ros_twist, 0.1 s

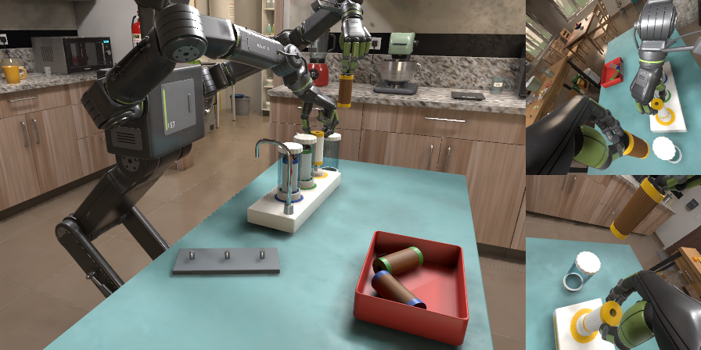R 500 72 160, 0 0 -100, 75 66 -1, 31, tips 15 23 124, 24 68 126, 6 70 125, -10 43 56, -22 42 51. L 543 200 324, 0 -1 -100, -42 91 -1, 6, tips 15 -32 124, 24 -53 125, 6 -54 125, -10 -43 56, -22 -42 51. Base. Camera 782 -960 432, -37 86 -35, 92 40 1

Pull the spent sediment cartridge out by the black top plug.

right_twist: {linear: {x: -0.008, y: 0.005, z: -0.022}, angular: {x: 0.00, y: 0.00, z: 0.00}}
right_gripper: {position: 0.016}
right_thumb: {thumb_x: 0.000, thumb_y: 0.000, thumb_z: 0.000}
right_index: {index_x: 0.000, index_y: 0.000, index_z: 0.000}
right_middle: {middle_x: 0.000, middle_y: 0.000, middle_z: 0.000}
right_ring: {ring_x: 0.000, ring_y: 0.000, ring_z: 0.000}
right_little: {little_x: 0.000, little_y: 0.000, little_z: 0.000}
left_twist: {linear: {x: 0.000, y: 0.000, z: 0.000}, angular: {x: 0.00, y: 0.00, z: 0.00}}
left_gripper: {position: 0.000}
left_thumb: {thumb_x: 0.000, thumb_y: 0.000, thumb_z: 0.000}
left_index: {index_x: 0.000, index_y: 0.000, index_z: 0.000}
left_middle: {middle_x: 0.000, middle_y: 0.000, middle_z: 0.000}
left_ring: {ring_x: 0.000, ring_y: 0.000, ring_z: 0.000}
left_little: {little_x: 0.000, little_y: 0.000, little_z: 0.000}
cmd_vel: {linear: {x: 0.000, y: 0.000}, angular: {z: 0.00}}
